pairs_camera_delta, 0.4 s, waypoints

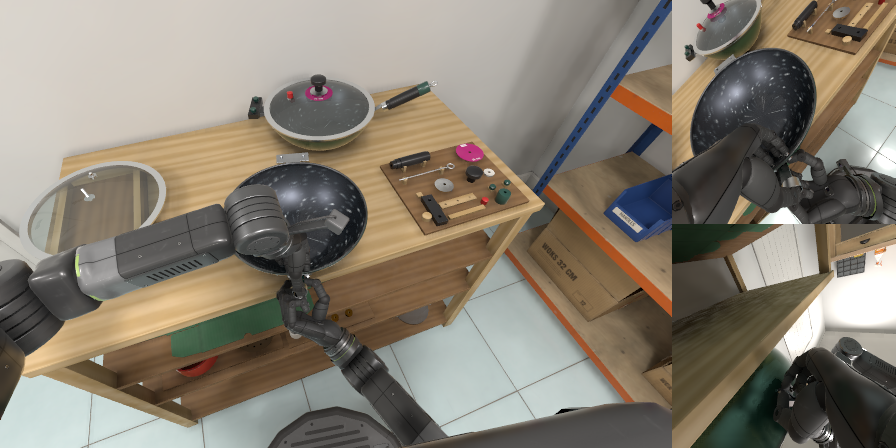R -72 101 646, -12 -99 0, -99 12 -8, 0, tips 17 36 106, 19 55 108, 6 45 75, -9 41 67, -21 40 61. L -63 102 614, 12 84 53, 0 53 -85, 49, tips 15 -17 124, 21 -78 125, 4 -84 125, -12 -75 122, -28 -90 109. Base. Head -10 52. Camera 630, 0 -61 -79

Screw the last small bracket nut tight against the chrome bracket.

R: position x=+0 y=+0 z=+0 grip=+4 thumb thumb_x=+2 thumb_y=-3 thumb_z=-1 index index_x=+0 index_y=+5 index_z=+0 ring ring_x=+0 ring_y=+0 ring_z=-1 little little_x=+0 little_y=+0 little_z=+0 | L: position x=+0 y=+1 z=+0 rotation rx=-0.2 ry=+0.0 rz=-0.1 grip=-15 thumb thumb_x=+1 thumb_y=-8 thumb_z=+0 index index_x=+0 index_y=+5 index_z=+0 middle middle_x=+0 middle_y=+4 middle_z=-1 ring ring_x=+0 ring_y=+1 ring_z=+0 little little_x=+0 little_y=+0 little_z=+0 | base forward=+0 left=+0 turn_left=+0.0
